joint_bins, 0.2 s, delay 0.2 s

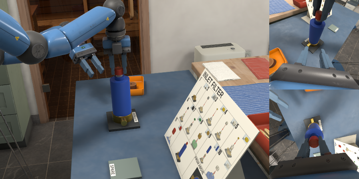R joints -38 38 68 0 -106 128, 526 137 216, 0 0 -100, 100 0 0, 32. L joints 35 -9 110 52 -93 101, 436 250 171, 50 -61 -61, -78 -63 0, 40. Torso joints 845. Base. Camera 527 -1035 695, 4 90 -43, 100 -7 -5

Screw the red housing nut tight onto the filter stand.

128 128 128 128 128 172 66 128 128 128 128 128 128 108 128 128 128 128
